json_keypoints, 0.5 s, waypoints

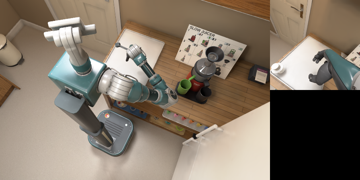R 406 -26 1054, -16 25 -96, 98 15 -12, 46, tips 14 16 124, 23 77 125, 6 77 125, -10 41 66, -22 39 60. Base. Camera -212 -374 2151, 35 17 -92, 43 -90 0
{"arm": {"points": [424.5, -55.7, 1169.2, 373.1, -31.0, 1058.5, 438.0, -21.1, 1050.3], "thumb": [14.5, 16.0, 123.8], "index": [23.5, 77.2, 125.1], "middle": [6.2, 77.3, 125.2], "ring": [-9.8, 40.6, 65.6], "little": [-21.7, 39.0, 59.9]}, "base": [0.0, 0.0, 0.000]}

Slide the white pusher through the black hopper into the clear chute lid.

{"arm": {"points": [351.2, 114.9, 1086.1, 306.6, 117.9, 969.9, 359.7, 157.3, 969.3], "thumb": [14.6, 16.0, 123.8], "little": [-21.6, 39.1, 60.0]}}
